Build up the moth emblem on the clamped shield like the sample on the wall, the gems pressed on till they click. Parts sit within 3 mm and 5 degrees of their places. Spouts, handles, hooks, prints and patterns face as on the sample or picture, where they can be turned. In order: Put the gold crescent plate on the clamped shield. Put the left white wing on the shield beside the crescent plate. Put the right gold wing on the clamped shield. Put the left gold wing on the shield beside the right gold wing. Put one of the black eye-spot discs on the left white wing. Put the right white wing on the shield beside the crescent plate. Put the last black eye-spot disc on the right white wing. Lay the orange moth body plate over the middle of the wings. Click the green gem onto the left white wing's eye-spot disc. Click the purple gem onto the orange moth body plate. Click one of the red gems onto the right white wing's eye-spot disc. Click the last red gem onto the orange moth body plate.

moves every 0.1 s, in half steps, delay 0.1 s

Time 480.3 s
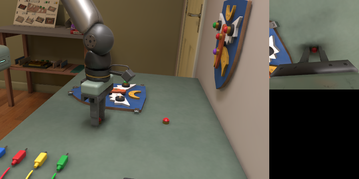C521 R478583400500600500472500404030e422458425

R500500500
hold
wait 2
R500482500500500500509
R502460504
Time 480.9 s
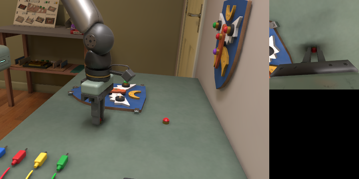C521 R478583400500600500472500404018e422458425

R509436521500496500500
R517422542500492500500
R531438574500486500500
R544468600500482500500
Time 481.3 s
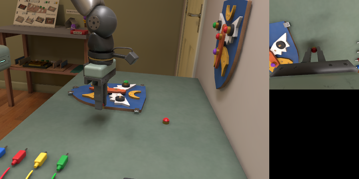C521 R480571405500600500475500403019e417451429

R547492610499480502500
R544502604500482500500
R530512575500488500500
R518518541500492500500
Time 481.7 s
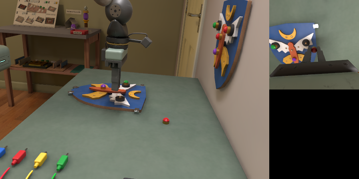C521 R489567427500600500489500401019e420451440

R507512516
hold
R500500500
hold
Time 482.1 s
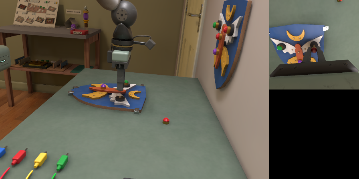C521 R492569432500600500492500400019e422454442

hold
hold
R500508500500500500507
R500518500
R502524501
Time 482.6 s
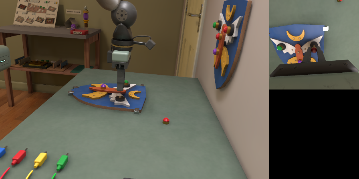C521 R492570432500600500492500400019e422454442

R500526500
R500520500
R500512500501500498500
R500510500
